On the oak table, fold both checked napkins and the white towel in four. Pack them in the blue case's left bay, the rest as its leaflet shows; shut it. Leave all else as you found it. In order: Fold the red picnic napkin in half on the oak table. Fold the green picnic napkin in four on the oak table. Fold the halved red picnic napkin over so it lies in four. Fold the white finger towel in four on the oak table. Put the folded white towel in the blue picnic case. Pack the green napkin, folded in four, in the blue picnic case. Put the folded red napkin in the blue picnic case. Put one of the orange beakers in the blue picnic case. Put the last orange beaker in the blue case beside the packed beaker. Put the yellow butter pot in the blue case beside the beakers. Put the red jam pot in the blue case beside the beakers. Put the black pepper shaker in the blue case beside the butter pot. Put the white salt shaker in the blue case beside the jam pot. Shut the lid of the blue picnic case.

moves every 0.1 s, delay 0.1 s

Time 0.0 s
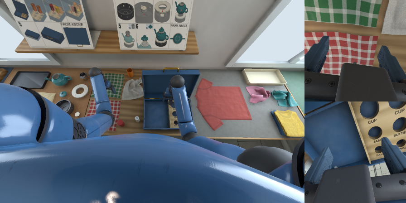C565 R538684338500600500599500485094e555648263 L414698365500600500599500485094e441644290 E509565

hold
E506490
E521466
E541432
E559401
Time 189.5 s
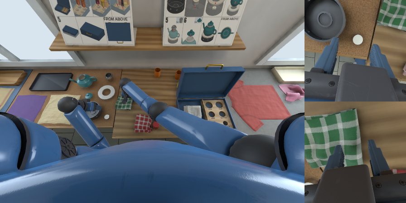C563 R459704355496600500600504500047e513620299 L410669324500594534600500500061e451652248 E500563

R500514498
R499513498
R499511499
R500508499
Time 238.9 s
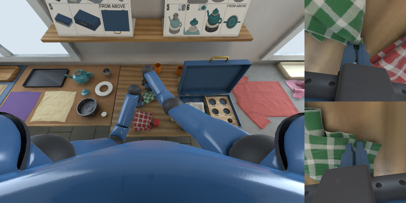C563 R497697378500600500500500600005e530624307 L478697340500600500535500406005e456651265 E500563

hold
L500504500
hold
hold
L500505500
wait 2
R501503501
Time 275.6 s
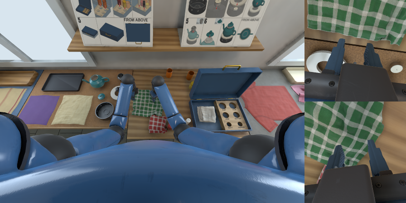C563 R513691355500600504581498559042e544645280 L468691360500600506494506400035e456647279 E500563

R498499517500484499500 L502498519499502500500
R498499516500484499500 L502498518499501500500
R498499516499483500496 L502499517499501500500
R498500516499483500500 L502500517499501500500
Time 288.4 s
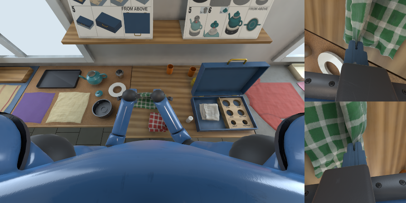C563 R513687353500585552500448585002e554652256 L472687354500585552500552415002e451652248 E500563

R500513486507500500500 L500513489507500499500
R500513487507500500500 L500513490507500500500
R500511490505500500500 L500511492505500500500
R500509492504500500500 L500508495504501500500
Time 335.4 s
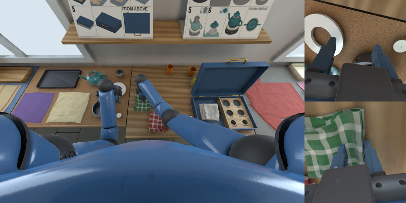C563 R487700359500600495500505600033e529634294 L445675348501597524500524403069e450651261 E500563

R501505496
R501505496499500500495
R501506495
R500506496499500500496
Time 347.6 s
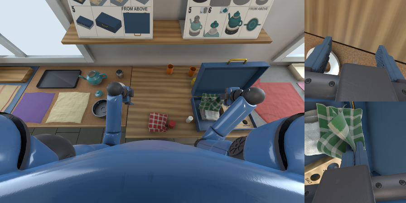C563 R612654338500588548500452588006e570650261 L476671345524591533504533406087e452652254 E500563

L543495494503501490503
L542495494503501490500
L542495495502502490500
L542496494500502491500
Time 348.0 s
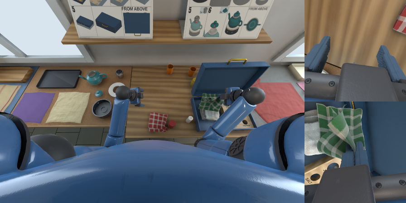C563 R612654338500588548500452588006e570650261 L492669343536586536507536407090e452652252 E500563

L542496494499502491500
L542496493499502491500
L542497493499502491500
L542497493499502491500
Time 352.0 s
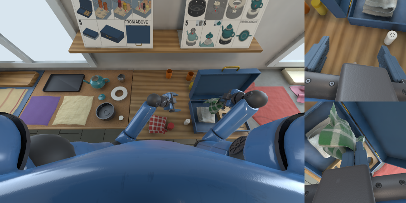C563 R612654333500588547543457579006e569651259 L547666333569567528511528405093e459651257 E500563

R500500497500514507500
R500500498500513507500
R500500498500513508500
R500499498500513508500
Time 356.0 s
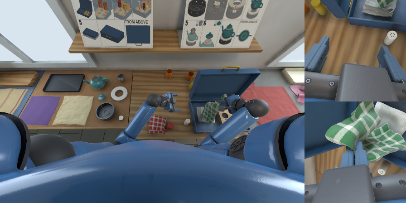C563 R612656328499584555530552420006e564652252 L547666333569567528511528405093e459651257 E500563

R500504498503512508500
R500504499503513508500
R499503499502510506500
R499502499501507504500
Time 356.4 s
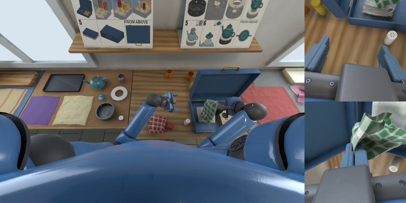C563 R612657328500582558512557419006e561652250 L547665333569567528511528405093e459651257 E500563

R500501500500504503500
R500500500500501501500
hold
hold
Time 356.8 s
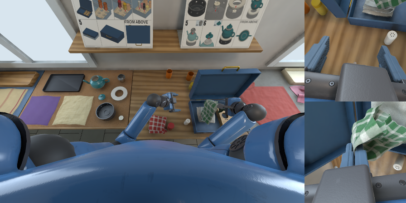C563 R612657327500582558508558419006e561652249 L547666333569567528511528405093e459651257 E500563

hold
R500500500
hold
hold
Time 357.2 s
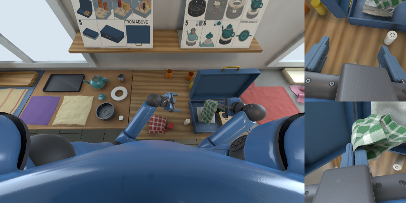C563 R612658328500582558508558419006e561652249 L547665333569567528511528405093e459651257 E500563

hold
hold
R500497500500497498500 L496500501499500499500
R500494501500494496500 L491500502499501497500
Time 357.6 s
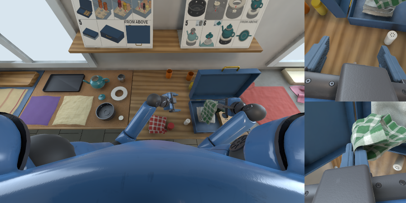C563 R612657328500582558512557419006e561652250 L546666333570566527511527404093e458651257 E500563

R500491503500491493500 L486500503499501496500
R500489504500488491500 L483501503498501496500
R499488503501487490500 L482501503498502496500
R499490503501487490500 L483501503498502495500
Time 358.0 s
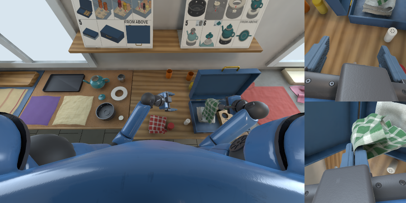C563 R612653329500581558531555423006e564652252 L540666334574563524511525404093e456652255 E500563

R500492503500486491500 L485500503498502495500
R501493502500486491500 L487501503498501496500
R501494502500487491500 L488501502498501497500
R499496502500487490500 L489501502498501497500
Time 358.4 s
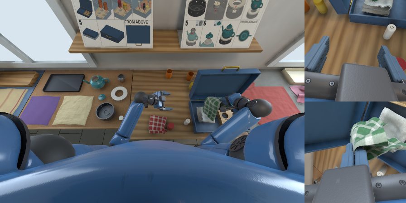C563 R612650330500581558553549431006e566652254 L534666335578558521510521403093e454652253 E500563

R499497502500487490500 L490501502
R499496501500487491500 L490501501499501498500
R499496501500487491500 L490500501499501498500
R499497502500487490500 L491501501499501498500
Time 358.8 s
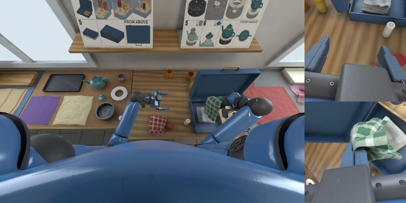C563 R612648331500581558572540444006e567652255 L529667336581556519510519402093e453652253 E500563

R499497502500486490500 L492501502499501498500
R499497501500486490500 L492500502499501498500
R499497501500487491500 L492500502499501498500
R498498501500487491500 L492501501499501498500
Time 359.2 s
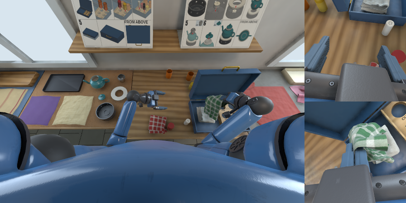C563 R612647331500581558588528461006e567651255 L526667337583554516508517402093e453652253 E500563

R498498501500487490500 L492501501499500498500
R498498501500487490500 L493501501499500498500
R498499501500487491500 L493500501499501498500
R498499501500487491500 L493500501499501498500
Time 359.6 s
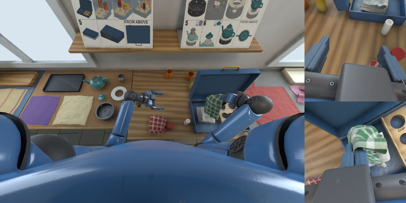C563 R611647332500581559598513482006e567651256 L522667337585551515508515401093e452652253 E500563

R498499501500487490500 L494500501498501498500
R498499501500487490490 L494500501498501498500
R498500501500487491500 L494500501499501498500
R497500501500487491500 L493500501499501498500
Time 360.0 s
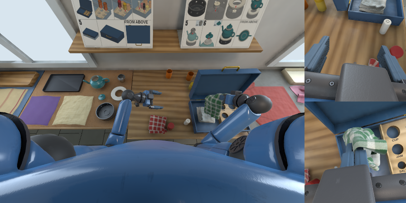C563 R610646333500581559600500500006e567651256 L520668338586549513507513401093e452652253 E500563

R497500501500487490500 L494500501499501498500
R497499501500487490500 L494500501
R496499501500486491500 L494500501499500499500
R496499501500486491500 L494499501499501498500
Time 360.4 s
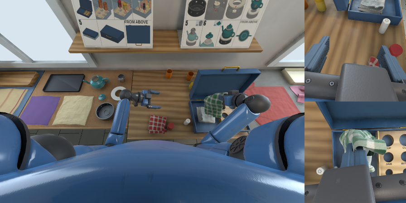C563 R608646333500581559596484523002e567652256 L517668338588547511506511401093e452652254 E500563

R495500501500487490500 L495500501499501498500
R494500501500487490500 L495500501499500498500
R493499501500487490500 L495500501499501498500
R494499501500487491500 L494500501499501499500
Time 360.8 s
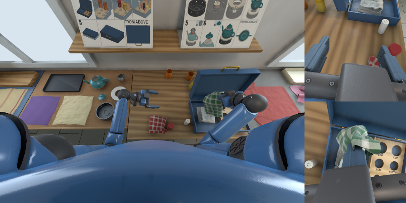C563 R606646334500581559588472539002e565652255 L515668339589544509506509401093e452652255 E500563

R493500501500487491500 L494500502499501499500
R492500501500487490500 L495499502499501498500
R491500501500487490500 L495499501499501498500
R491500501500486491500 L495500501499500499500
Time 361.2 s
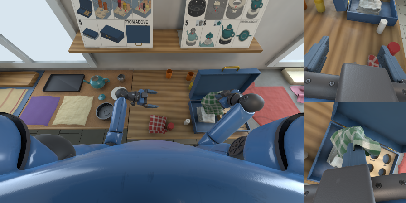C563 R602646334500581559571459557002e564652254 L512668339590542507504508400093e452652256 E500563

R491500501500486491500 L495500501499500499500
R490499501500487490500 L495500501499501498500
R489499502500487490500 L495500502499501498500
R487500503500487491500 L494500502498501498500
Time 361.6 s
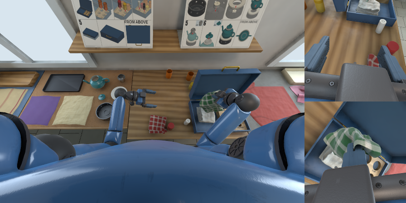C563 R598646335500581559554450568002e562652253 L510668340591540506504506400093e451652257 E500563

R484500503499487491500 L494500502498501498500
R480500504499486491500 L494500502498501498500
R475501505499486491500 L493499503499501498500
R472501505499487491500 L493499503499501498500
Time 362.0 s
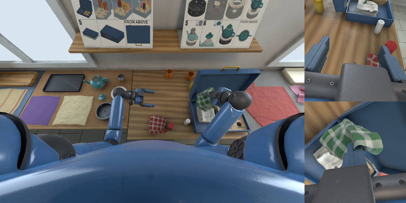C563 R588647337500582557528445579002e561652251 L507667341593537503502503400093e451651259 E500563

R470501506499487491500 L494500503498502498500
R468501506499486491500 L494500503498501498500
R468502506499487491500 L496500503498501498500
R470503506499489493500 L498500502499501498500
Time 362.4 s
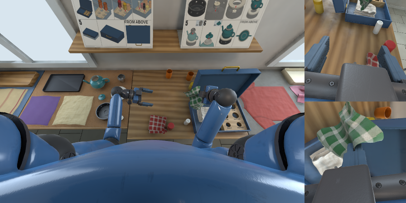C563 R576647339500583556507444583002e559652249 L505668342594535501500500400093e451651262 E500563

R471504507497493496500 L499499502500501498500
R471506508495498499500 L500500502500500498500
R470510509495500500500 L500500502
R471512509495500501500 L500500502500500499500
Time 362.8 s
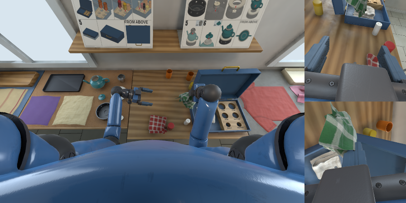C563 R563651343501586551500449586002e559652252 L505668343595532500500500400093e450651263 E500563

R476510507496500501500 L500500502500500499500
R483507505497500500500 L500500501500500499500
R491504502
L500499500
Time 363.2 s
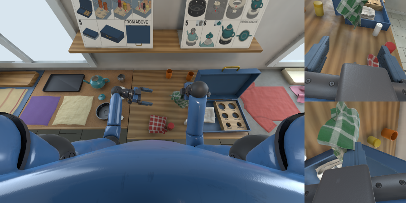C563 R555654345501588547500453588002e558652255 L505668344595531500500500400093e451651264 E500563

hold
hold
hold
hold
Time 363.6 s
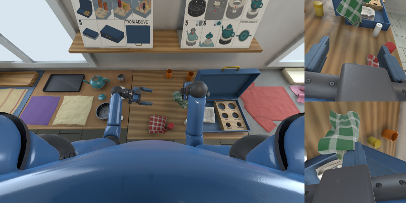C563 R555654345500588547501453588002e558652255 L505668344595531500500500400093e450651264 E500563

hold
hold
hold
hold
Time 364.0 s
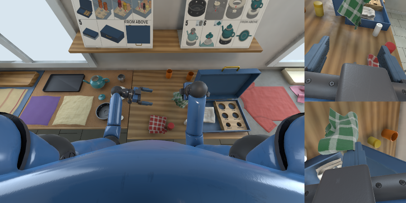C563 R555654345500588547500453588002e558652255 L505668344595531500500500400093e450651264 E500563

hold
hold
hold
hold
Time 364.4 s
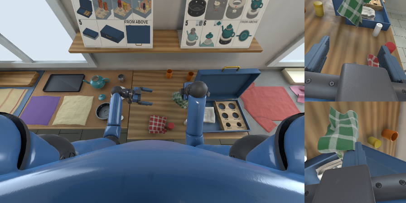C563 R555654345500588547500453588002e558652255 L505668344595531500500500400093e451651264 E500563

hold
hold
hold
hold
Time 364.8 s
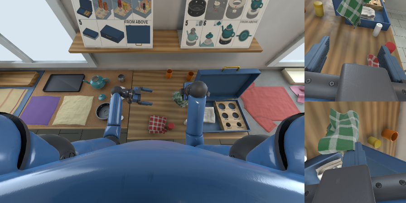C563 R555654345500588547500453588002e558652255 L505668344595531500500500400093e450651264 E500563

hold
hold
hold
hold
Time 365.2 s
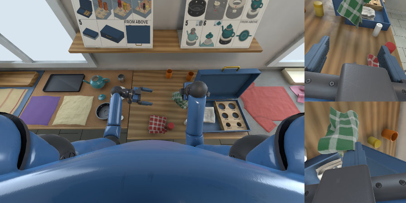C563 R555654345500588547500453588002e558652255 L505668344595531500500500400093e450651264 E500563

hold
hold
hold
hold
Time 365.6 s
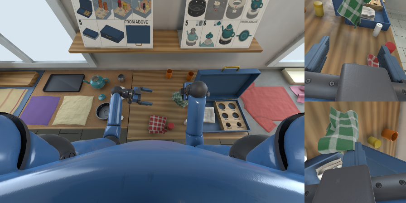C563 R555654345500588547500453588002e558652255 L505668344595531500500500400093e450651264 E500563

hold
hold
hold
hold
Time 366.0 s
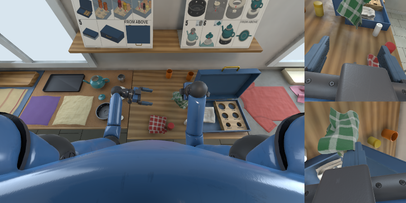C563 R555654345500588547500453588002e558652255 L505668344595531500500500400093e450651264 E500563

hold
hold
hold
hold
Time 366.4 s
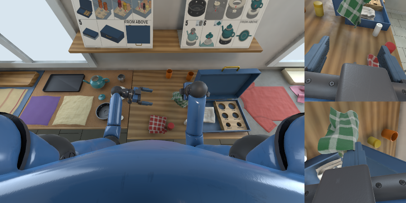C563 R555654345500588547500453588002e558652255 L505668344595531500500500400093e450651264 E500563

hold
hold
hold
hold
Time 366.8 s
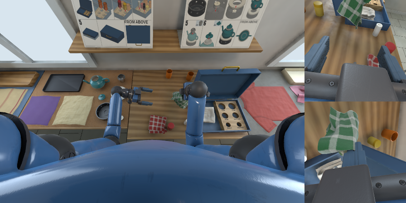C563 R555654345500588547500453588002e558652255 L505668344595531500500500400093e450651264 E500563

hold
R500501500499502502500 L501500500
R500502500499505503500 L502501501
R500504500498508505500 L502501501
R500506500498511507500 L503502501500500500496
